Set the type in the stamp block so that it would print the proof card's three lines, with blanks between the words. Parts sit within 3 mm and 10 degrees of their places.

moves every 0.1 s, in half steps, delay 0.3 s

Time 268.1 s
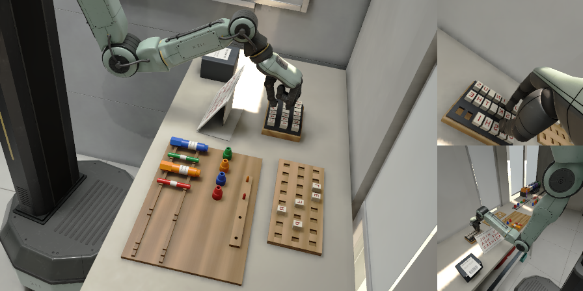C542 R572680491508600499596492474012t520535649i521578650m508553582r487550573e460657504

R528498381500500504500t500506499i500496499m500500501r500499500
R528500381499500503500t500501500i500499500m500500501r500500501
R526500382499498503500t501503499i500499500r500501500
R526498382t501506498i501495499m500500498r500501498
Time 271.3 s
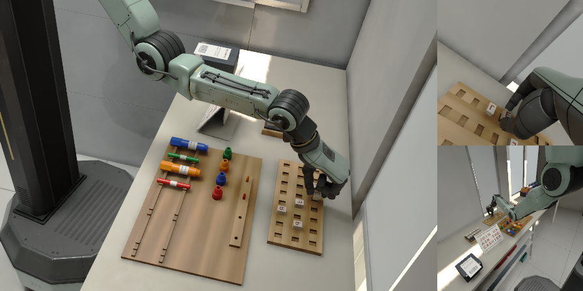C542 R587687423500600500597500477005t519539649i521573650m508553581r487548572e484634472

R484490611501442502500m500501497r500501498
R484496620500436500500
R484502625503434501500
R484502625503434501500r500502499
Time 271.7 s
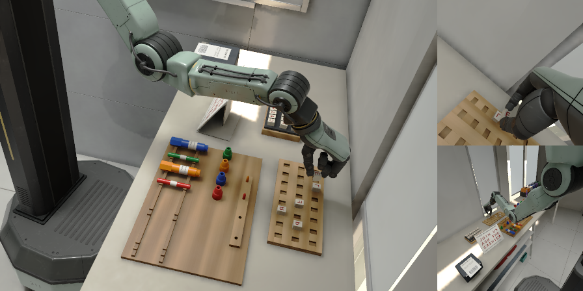C542 R585679437500600500600500501005t519539649i521573650m508553577r487549569e482638476

R485500627503434501500
R482500626503434501500
R482500626503434501500
R484502625503434501500
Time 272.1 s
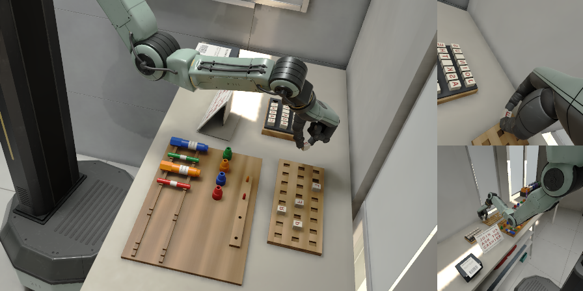C542 R582679461501600500590500543005t519539649i521573650m508554576r487551568e482640481

R484502625503434501500
R484500625504434503500
R484498625504434503500
R484500625503434501500
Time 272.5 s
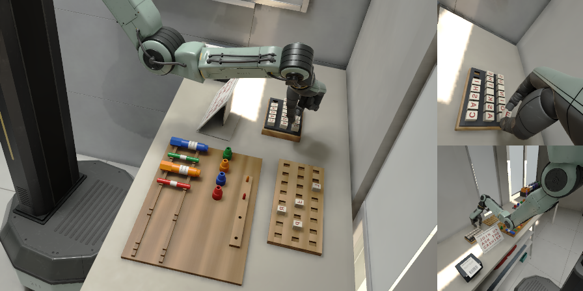C542 R578679488501600500559500581005t519539649i521573650m508554576r487552567e485640488

R485500627502434499500
R484500625503434501500
R484502620503436501500
R486510611503442501500
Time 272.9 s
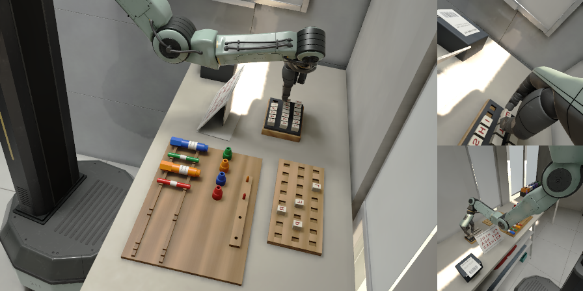C542 R574680519500600501506499600005t519539649i521573650m508554576r487552567e494635502

R489532576500462500500
R494550538500480500500
R497552512
R500542500
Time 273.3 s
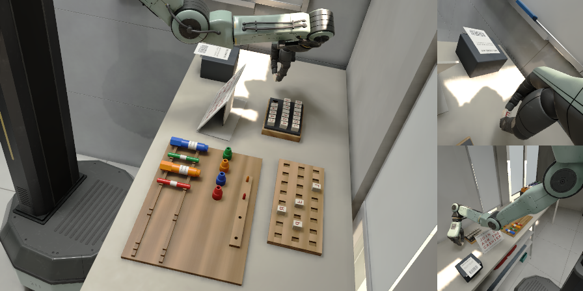C542 R571681544499600501462498592005t519539649i521573650m508554576r487552567e502626514

R499530498
R500518500
hold
R500502500
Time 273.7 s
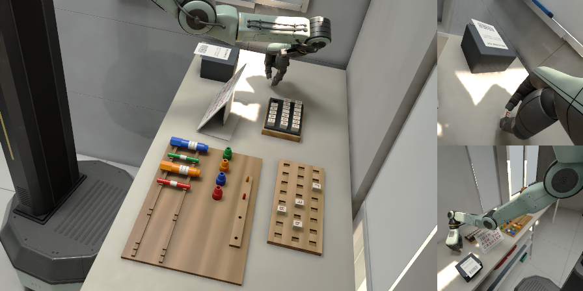C542 R570691547499600501457498590005t519539649i521573650m508554576r487552567e504624515

hold
hold
Rt501506498i501494498
R500500500t500499500i500499500
